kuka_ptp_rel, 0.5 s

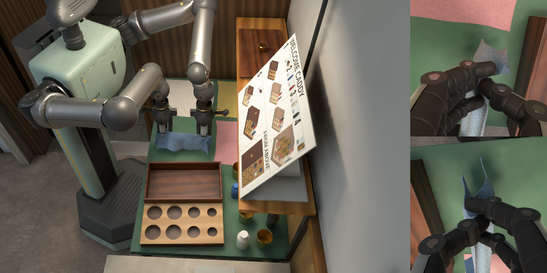R joints 111 3 -102 119 -70 13 93, 343 50 945, -1 1 -100, -41 91 1, 1, tips 0 3 141, 23 -5 139, 0 21 146, -23 2 145. L joints 116 25 -118 110 -67 17 -73, 491 117 943, -1 0 -100, 42 -91 0, 0, tips 0 9 141, 23 8 139, 0 -5 149, -23 1 142. Torso joints 706. Base. Camera 908 -696 2065, -28 55 -78, 89 45 0

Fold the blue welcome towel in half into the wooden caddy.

R: PTP_REL {A1 0.93, A2 5.76, A3 -2.44, A4 1.49, A5 1.00, A6 0.14, A7 -6.05}
R: GRIP(0.0)
R: SET_middle({middle_x 0.0, middle_y -1.0, middle_z 0.0})
L: PTP_REL {A1 -1.41, A2 -5.35, A3 0.98, A4 -6.53, A5 -0.22, A6 1.92, A7 1.08}
